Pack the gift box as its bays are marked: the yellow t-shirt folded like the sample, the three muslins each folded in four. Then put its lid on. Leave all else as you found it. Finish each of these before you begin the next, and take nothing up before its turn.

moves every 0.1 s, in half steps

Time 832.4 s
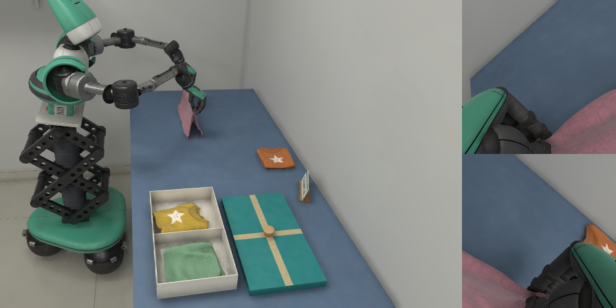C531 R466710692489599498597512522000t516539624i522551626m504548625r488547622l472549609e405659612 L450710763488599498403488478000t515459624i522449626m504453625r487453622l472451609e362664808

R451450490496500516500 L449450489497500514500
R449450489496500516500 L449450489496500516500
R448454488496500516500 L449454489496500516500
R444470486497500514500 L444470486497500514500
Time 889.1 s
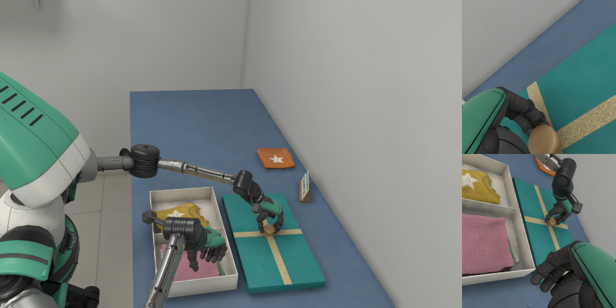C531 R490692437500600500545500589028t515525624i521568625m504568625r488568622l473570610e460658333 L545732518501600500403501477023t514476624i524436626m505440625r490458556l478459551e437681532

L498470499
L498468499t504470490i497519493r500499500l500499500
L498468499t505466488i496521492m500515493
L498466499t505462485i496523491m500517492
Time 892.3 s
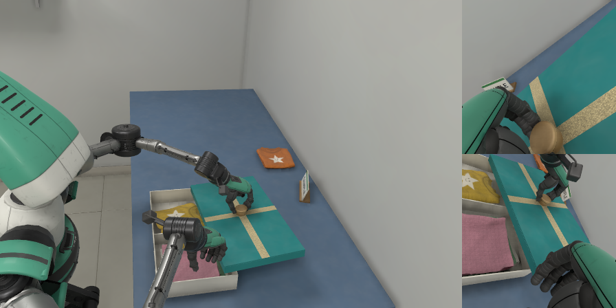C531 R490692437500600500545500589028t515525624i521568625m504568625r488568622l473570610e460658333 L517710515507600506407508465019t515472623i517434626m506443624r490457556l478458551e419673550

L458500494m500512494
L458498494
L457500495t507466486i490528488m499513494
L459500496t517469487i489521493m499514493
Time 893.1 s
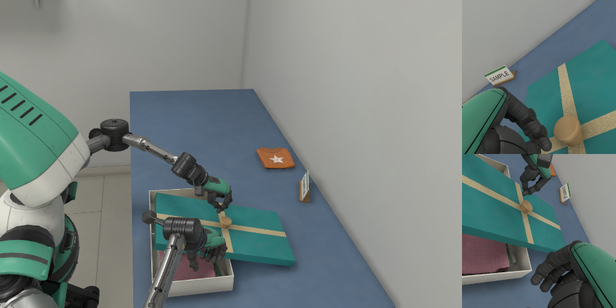C531 R490692437500600500545500589028t515525624i521568625m504568625r488568622l473570610e460658333 L501711513507600506407508465000t509450617i520459619m506445625r490457556l478458551e408672556

Li503492505
Lt504502503
Lt502495499i500502499m499504498
Lt503479491i497510496m498511494r500500498l500500498
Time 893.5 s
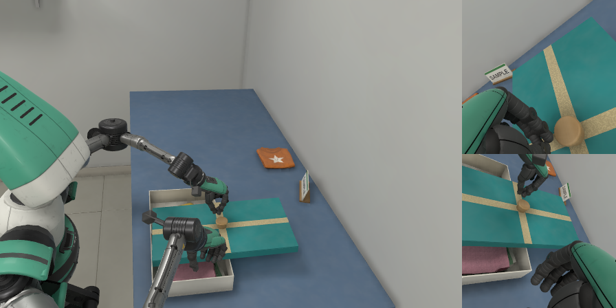C531 R490692437500600500545500589028t515525624i521568625m504568625r488568622l473570610e460658333 L499711513506600506407508465000t514459624i523449625m507448626r490460566l479461560e407672557

Lt503478491i497510496m499512494r500500497l501500497
L506494494497502501500t502489496i499506498m500507497r500500497
L512488486496504503500t502499500i500501500m501502499r500500497l501499497
L517484482494506503500t501499500i500501500m498501499r500500497
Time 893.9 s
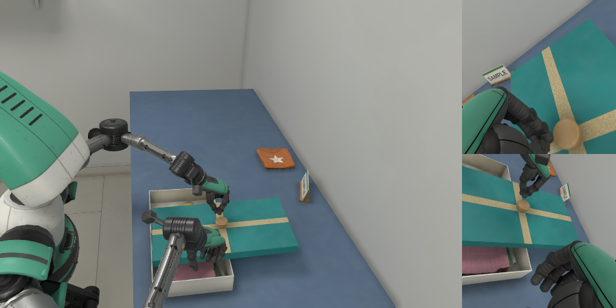C531 R490692437500600500545500589028t515525624i521568625m504568625r488568622l473570610e460658333 L500711512506600504406507466000t515456623i523450625m507450625r490460563l479461557e408672556

L517486482493506505500t501499499i500501500l500500498
L510490490r500499498l500499498
Li500502499l500499499
hold
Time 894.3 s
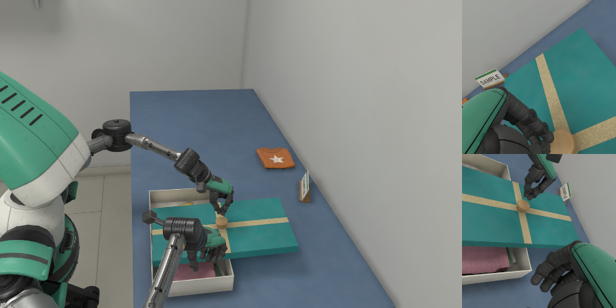C531 R490692437500600500545500589028t515525624i521568625m504568625r488568622l473570610e460658333 L502708509503600501405503469000t515458623i524450625m506449625r490459560l479459554e411672555

Lr500499500
Lm500502499l500500501
Lt501499500i500498501m500501500
Lt500510503i502486504m501494502r500501502l501501501
Lt500527505i502468504m501474505r500503525l502505513
Lt500541502i500457500m500460503r497478556l501497539
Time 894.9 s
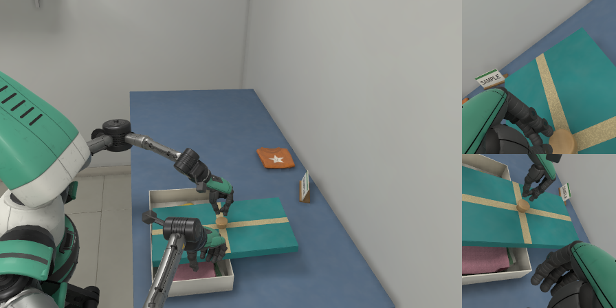C531 R490692437500600500545500589028t515525624i521568625m504568625r488568622l473570610e460658333 L502708509503600501405504469014t515468626i526436629m506442628r491461565l480462557e411672555

Lt501536499i497463497m498454498r497447558l496465552
Lt500528496i497475495r496438536l491434534
Lt500518496i496486496r500458509l494445512
Lm499493498r501483499l496470496
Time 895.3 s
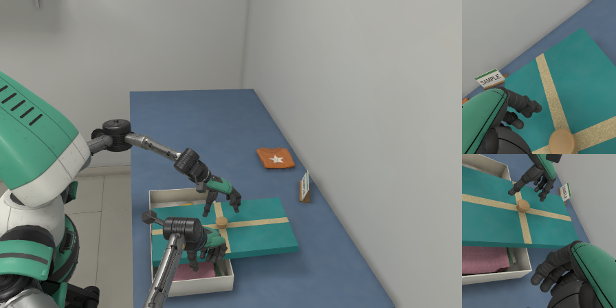C531 R490692437500600500545500589028t515525624i521568625m504568625r488568622l473570610e460658333 L502708509503600501405504469094t515507625i523400626m505397626r487404624l473408608e411672555

Lr501489498l500490496
L501500498t500493501i500503500m500505500r500502498l500508503
L501502498t500489501i500509500m500512500r500509499l500509504
L502504496t500488501i500509500m500512500
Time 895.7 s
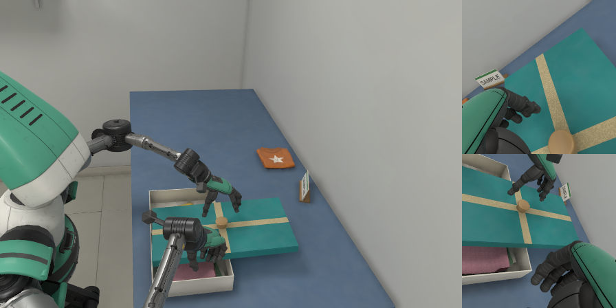C531 R490692437500600500545500589028t515525624i521568625m504568625r488568622l473570610e460658333 L502708509503600501405504469089t515505625i521403627m504400625r488402622l473407608e411672555

L501506498t500488500m500512500r500511500l500506501
L504506497t499490500i500507499m500511500r500505500
Lt500496500i500501500m500501500r500504500l499500500
L502504496t501483499i500510500m500504499r500504500l499500500
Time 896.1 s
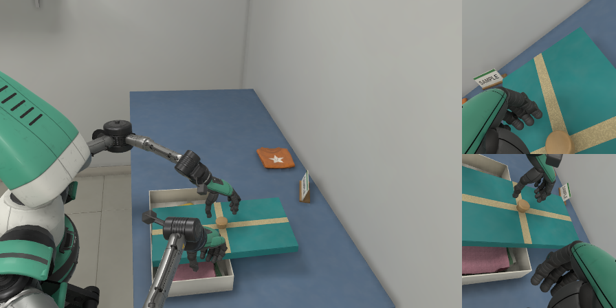C531 R490692437500600500545500589028t515525624i521568625m504568625r488568622l473570610e460658333 L503710508503600501405504469066t515493625i521411626m504413625r488411622l473412609e412672555

L502504496t500498500i500502500m500503500l500501500
L502504496i500503500
L502504496i500500499
L502504496i500501500
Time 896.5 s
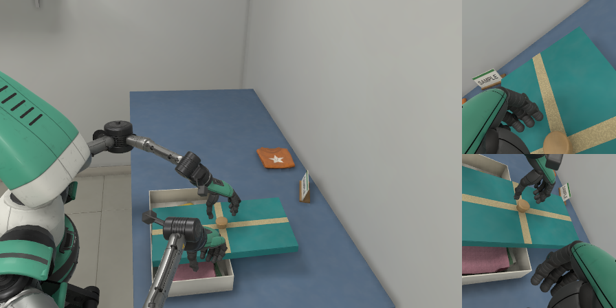C531 R490692437500600500545500589028t515525624i521568625m504568625r488568622l473570610e460658333 L503711508503600501405504469060t515490625i521415626m504416625r488415622l472413609e412673554

L502504496
L501504498
L502504496
L501504498
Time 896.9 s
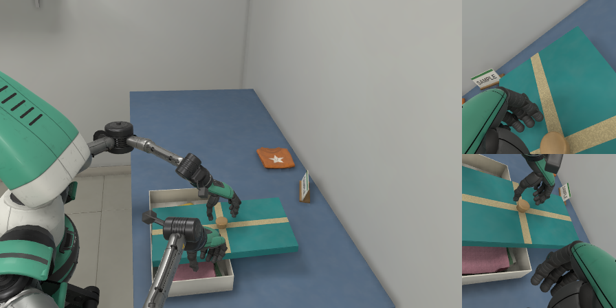C531 R490692437500600500545500589028t515525624i521568625m504568625r488568622l473570610e460658333 L504712507503600501405504469060t515491625i521416626m504416625r488415622l472413609e413673554

hold
L500500500
L500498500
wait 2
L500504500
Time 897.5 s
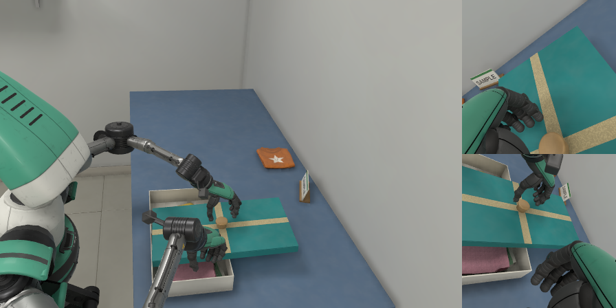C531 R490692437500600500545500589028t515525624i521568625m504568625r488568622l473570610e460658333 L504712507503600501405504469060t515491625i521416626m504416625r488415622l472413609e413674554

L500508500
L500512500
L499512502
L497512501
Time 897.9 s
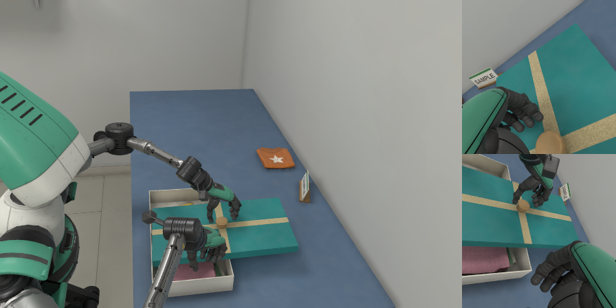C531 R490692437500600500545500589028t515525624i521568625m504568625r488568622l473570610e460658333 L504714507504600501405504469060t515491625i521416626m504416625r488415622l472413609e413674554

L497512501
L498512499
L500512500502500501500
L500512500
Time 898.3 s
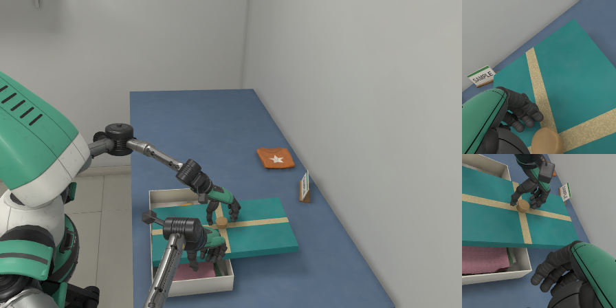C531 R490692437500600500545500589028t515525624i521568625m504568625r488568622l473570610e460658333 L504717507503600501405503469060t515491625i521416626m504416625r488415622l472413609e413675554

L500512500
L500510500
L500506500
hold
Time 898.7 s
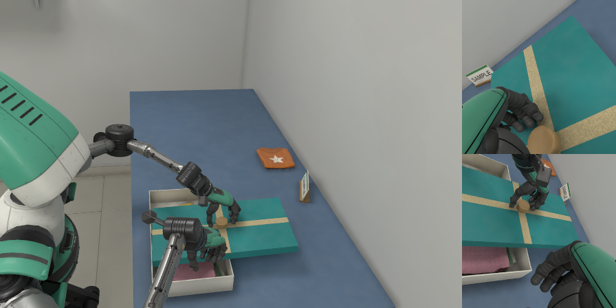C531 R490692437500600500545500589028t515525624i521568625m504568625r488568622l473570610e460658333 L504719507503600502405503469060t515491625i521416626m504416625r488415622l472413609e413676554

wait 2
Lt500496500i500504500m500505500r500505500l500506500
hold
Lt500496500i500504500m500505500r500505500l500505500
Lt500496500i500505500m500505500r500505500l500505500
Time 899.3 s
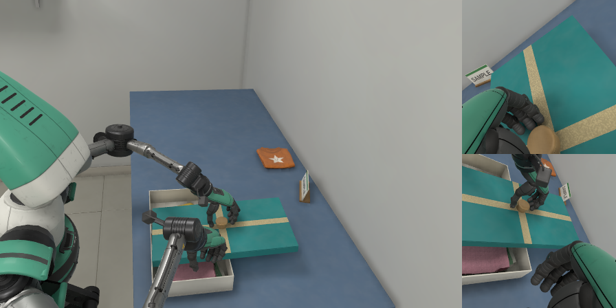C531 R490692437500600500545500589028t515525624i521568625m504568625r488568622l473570610e460658333 L504719507503600502405503469053t515488625i521419626m504420625r488419622l472419609e413676554

Lt500496500i500505500m500505500r500505500l500506500
Lt500496500i500505500m500505500r500505500
Lt500496500i500506500m500505500r500505500l500505500
Lt500495500i500506500m500505500r500505500l500506500
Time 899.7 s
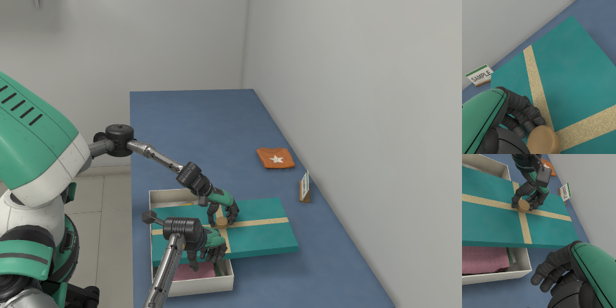C531 R490692437500600500545500589028t515525624i521568625m504568625r488568622l473570610e460658333 L504719507503600502405503469042t515483625i521426626m504426625r488426622l472426609e413676554

Lt500495500i500506500m500505500r500505500
Lt500495500i500506500m500505500r500505500l500505500
Lt500495500i500506500m500505500r500505500l500505500
Lt500494500i500506500m500505500r500505500l500505500
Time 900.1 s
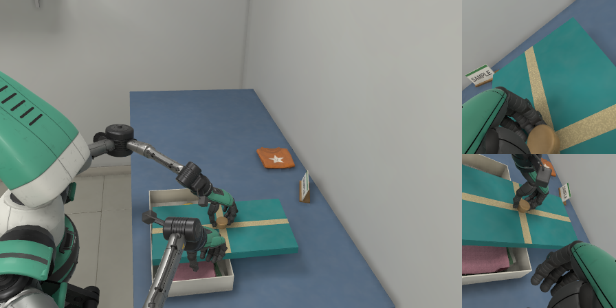C531 R490692437500600500545500589028t515525624i521568625m504568625r488568622l473570610e460658333 L504719507503600502405503469030t515478625i521432626m504433625r488432622l472432609e413676554

Lt500499500i500501500m500505500r500505500l500505500
Li500501499m500505500r500505500l500505500
Lm500505500r500505500l500505500
Lt500490498i500507498m500501499r500505500
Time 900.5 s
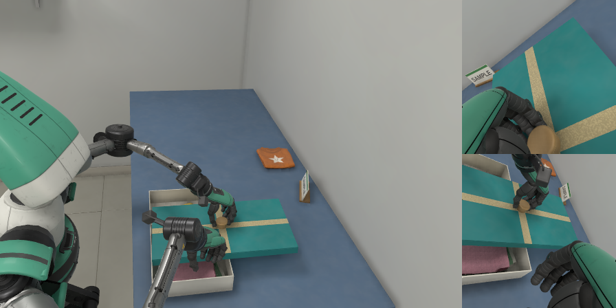C531 R490692437500600500545500589028t515525624i521568625m504568625r488568622l473570610e460658333 L504719507503600502405503469029t515479625i521433626m504437626r488438622l472439609e413676554

Lt501483496i500510498m500501498l501501500
Lt501483496
Lm500503499
Lt501487498i499511498m500504499
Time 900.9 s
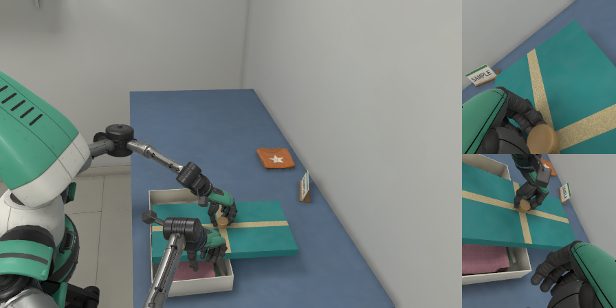C531 R490692437500600500545500589028t515525624i521568625m504568625r488568622l473570610e460658333 L504719507503600502405503469025t515475624i521433626m504436625r488442622l473440609e413676554

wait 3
Lt501486497i500512497
Lt501485496
hold
Lm500504498
Li499513496
Lt501485496
Lt501484496
hold
hold
Lt502483496m500504499
Lt502482496
Li499513496
hold
hold
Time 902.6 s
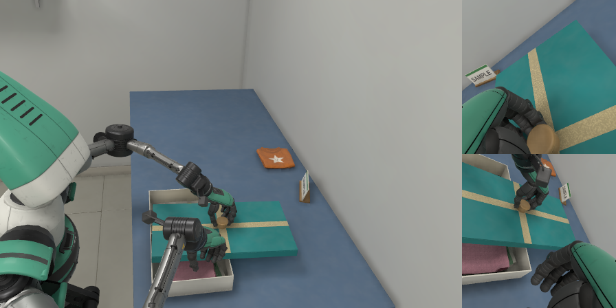C531 R490692437500600500545500589028t515525624i521568625m504568625r488568622l473570610e460658333 L504719507503600502405503469025t515475624i521433626m504437625r488442622l473440609e413676554

hold
hold
hold
hold
hold
hold
hold
Li499514496m501505498
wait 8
L500494500
L500488500
L500482500
L498482499
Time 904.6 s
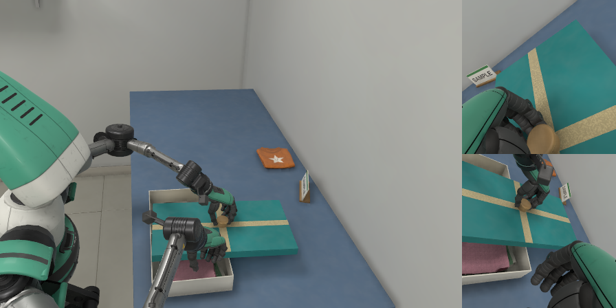C531 R490692437500600500545500589028t515525624i521568625m504568625r488568622l473570610e460658333 L504717507503600502405503469025t515475624i521433626m504437625r488442622l473440609e413676554

L498480499
L500480500
L500480500
L500484500
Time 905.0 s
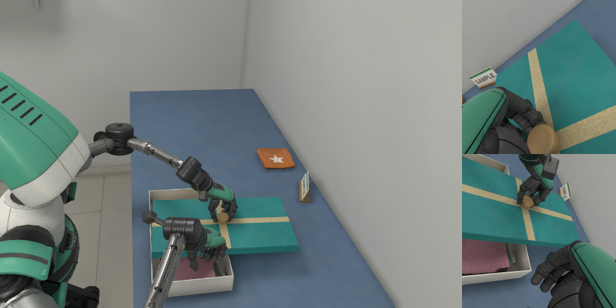C531 R490692437500600500545500589028t515525624i521568625m504568625r488568622l473570610e460658333 L504714507503600502405503469025t515475624i521433626m504437625r488442622l473440609e413675554

hold
L500494500
hold
hold
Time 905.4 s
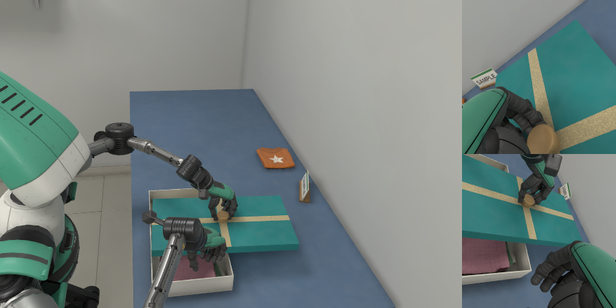C531 R490692437500600500545500589028t515525624i521568625m504568625r488568622l473570610e460658333 L504713507503600502405503469025t515475624i521433626m504437625r488442622l473440609e413674554

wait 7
Lt503482495
hold
hold
hold
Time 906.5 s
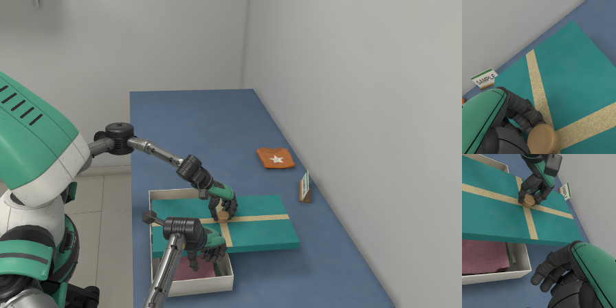C531 R490692437500600500545500589028t515525624i521568625m504568625r488568622l473570610e460658333 L504713507503600502405503469025t516475624i521433626m504437625r488442622l473440609e413674554

L502498501500508500500
L505498503501516498500
L506498506501522498500e486492509
L506500506499522497500
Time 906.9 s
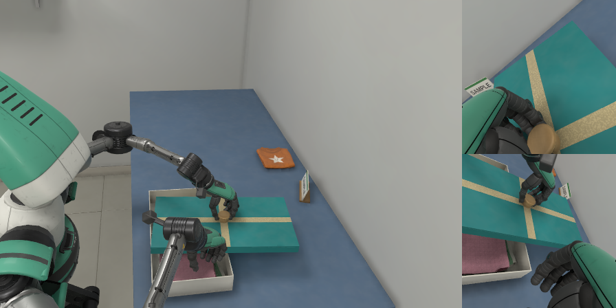C531 R490692437500600500545500589028t515525624i521568625m504568625r488568622l473570610e460658333 L505713508504600502402504480025t516475624i521433626m504437625r488442622l473440609e412674554

L508498506499522497500
L508498506500522500500
L507498504500522500500
L507498504501522498500
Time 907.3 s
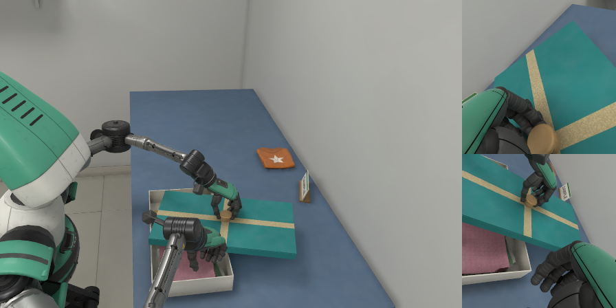C531 R490692437500600500545500589028t515525624i521568625m504568625r488568622l473570610e460658333 L507713509505600501400505495025t516475624i521433626m504437625r488442622l473440609e410673555

L506498506501522498500t501483496
L506496506500522500500
L506498506498520499500
L507498504498520499500
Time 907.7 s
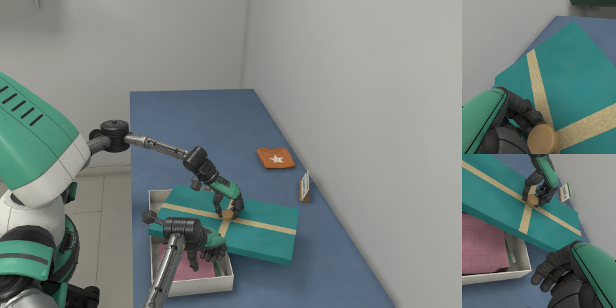C531 R490692437500600500545500589028t515525624i521568625m504568625r488568622l473570610e460658333 L508713510505600500400505508025t516475624i521433626m504437625r488442622l473440609e409673556

L507498504500520500500
L507498504500520500500
L507498504500520500500
L506498506500520500500
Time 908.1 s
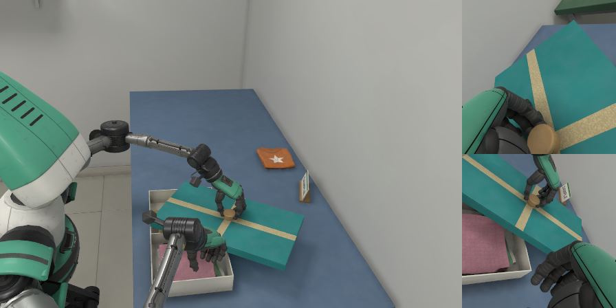C531 R490692437500600500545500589028t515525624i521568625m504568625r488568622l473570610e460658333 L510713511505600500403505524025t516475624i521433626m504437625r488442622l473440609e409674556

L507498504500522500500
L505498503500522500500
L507498504500520500500
L506498506500520500500
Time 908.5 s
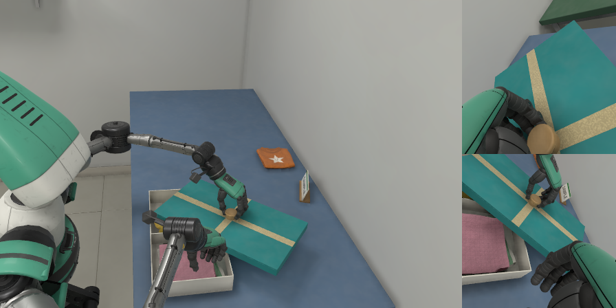C531 R490692437500600500545500589028t515525624i521568625m504568625r488568622l473570610e460658333 L511713512505600499408505538025t516475624i521433626m504437625r488442622l473440609e410674555

L504498505498520499500
L505498503498520499500
L505498503500520500500e509496496
L505498503500520500500
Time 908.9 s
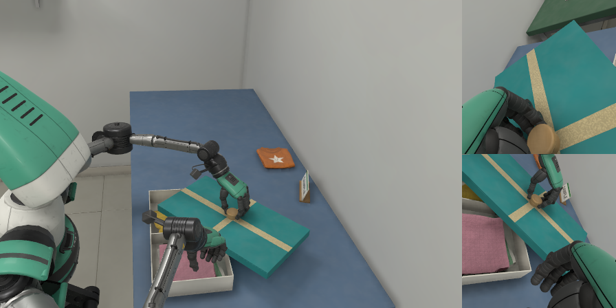C531 R490692437500600500545500589028t515525624i521568625m504568625r488568622l473570610e460658333 L512713512505600498414505551025t516475624i521433626m504437625r488442622l473440609e411674555

L504496505501520498500
L503498504500520500500
L504498502500522500500
L505498503500522500500
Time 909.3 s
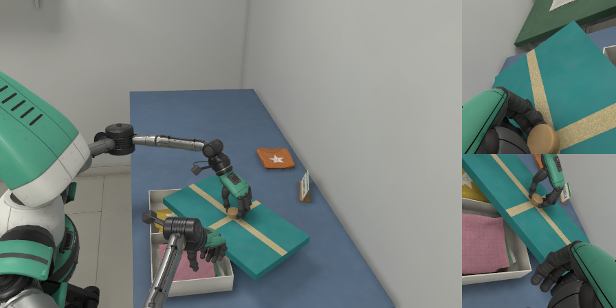C531 R490692437500600500545500589028t515525624i521568625m504568625r488568622l473570610e460658333 L513713513505600497421505562025t516475624i521433626m504437625r488442622l473440609e413675553

L504498505500520500500
L504498505500520500500
L505498503500520500500t500483495
L505498503500520500500
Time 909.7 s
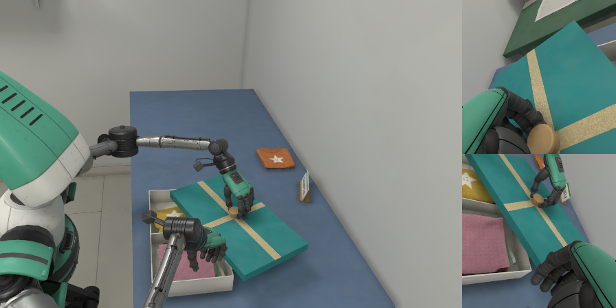C531 R490692437500600500545500589028t515525624i521568625m504568625r488568622l473570610e460658333 L515713514504600497433505574025t516475624i521433626m504437625r488442622l473440609e417676552

L504498502500520500500
L501498503500520500500
L501498503500520500500
L500498504500520500500
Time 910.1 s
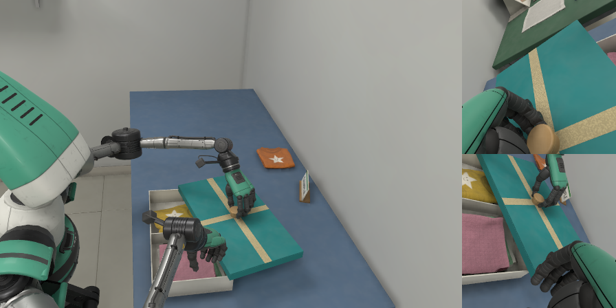C531 R490692437500600500545500589028t515525624i521568625m504568625r488568622l473570610e460658333 L515713515504600496444505582025t515475624i521433626m504437625r488442622l473440609e420676549

L501498503500520500500
L501498503500520500500
L502496501500520500500
L501496503500520500500
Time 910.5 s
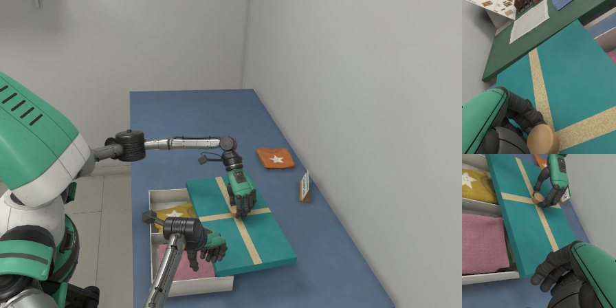C531 R490692437500600500545500589028t515525624i521568625m504568625r488568622l473570610e460658333 L515713515503600496456505590025t515475624i521433626m504437625r488442622l473440609e424676547

L501498503500520500500t502483496i498514496m500506497
L501498503500518500500
L500498500500512500500
hold
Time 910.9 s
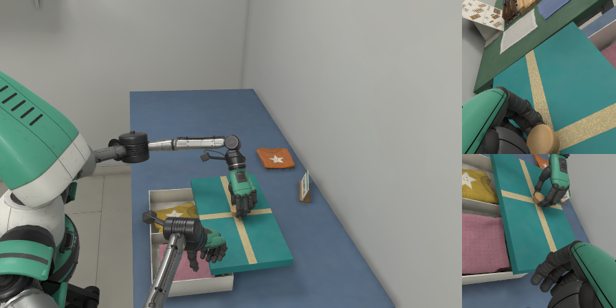C531 R490692437500600500545500589028t515525624i521568625m504568625r488568622l473570610e460658333 L516713515503600495466506594025t515475624i520433626m504437625r488442622l473440609e427676544

hold
hold
L488498498502500501500
L476496494504500502500e479494518
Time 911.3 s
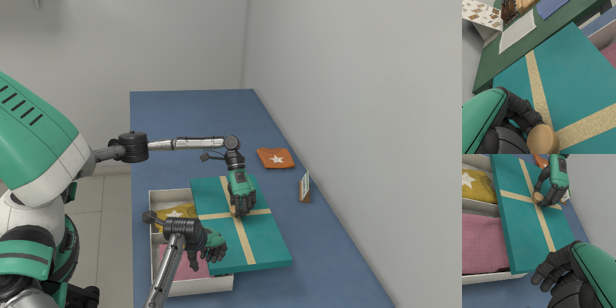C531 R490692437500600500545500589028t515525624i521568625m504568625r488568622l473570610e460658333 L514713515502600496466505594025t515475624i520433626m504437625r488442622l473440609e427676544

L468494492506500501500e474492523
L468494492506500501500
L468494492
L470496493504500502500
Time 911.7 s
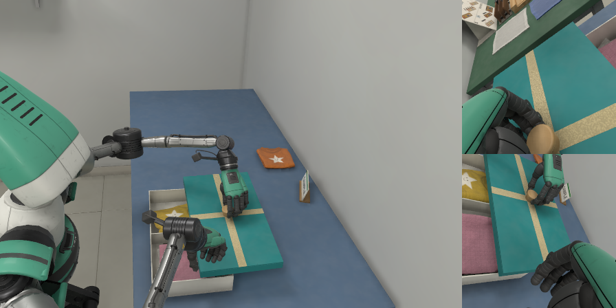C531 R490692437500600500545500589028t515525624i521568625m504568625r488568622l473570610e460658333 L508712514502600499466501594025t515475624i520433626m504437625r488442622l473440609e421675549

L471494491505500503500
L469494490505502503500
L468494492504502502500
L468494492504500502500
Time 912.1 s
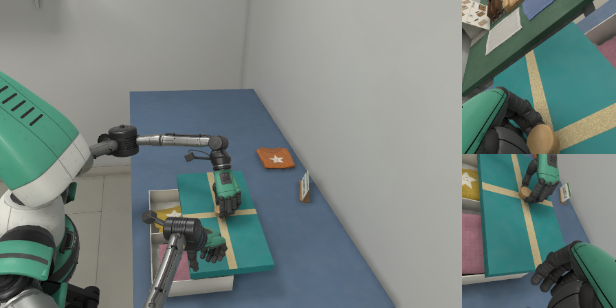C531 R490692437500600500545500589028t515525624i521568625m504568625r488568622l473570610e460658333 L502711512500600503466497594025t515475624i520433626m504437625r488442622l473440609e417675552

L468494492504500500500
L469494490506500501500
L470496493
L471496491504502502500
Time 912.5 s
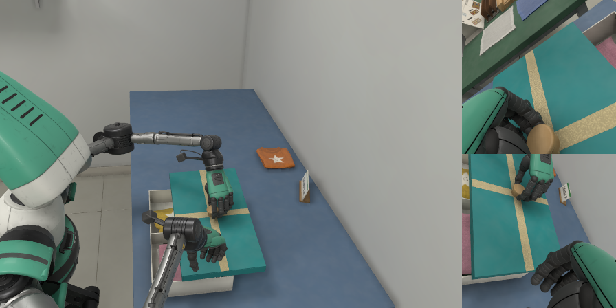C531 R490692437500600500545500589028t515525624i521568625m504568625r488568622l473570610e460658333 L495711511500600506466494594025t515475624i520433626m504437625r488442622l473440609e412675554

L470496493504502502500t500483496m501505498
L469494490505500503500
L468494492505500503500
L469494490e482490508
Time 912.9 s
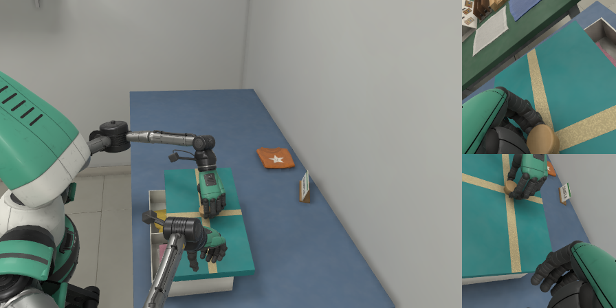C531 R490692437500600500545500589028t515525624i521568625m504568625r488568622l473570610e460658333 L489710509499600510467490594025t515475624i520433626m504437625r488442622l473440609e409674556

L470500493504500502500e476490510
L469504495502500501500
L469506495
L469504495
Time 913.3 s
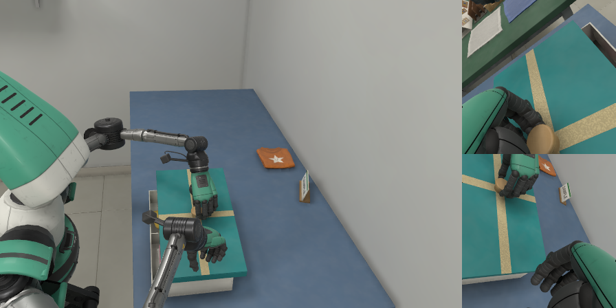C531 R490692437500600500545500589028t515525624i521568625m504568625r488568622l473570610e460658333 L483711508498599511467489594025t515475624i520433626m504437625r488442622l473440609e404673558

L469504495
L471506496
L478510495
L486514497
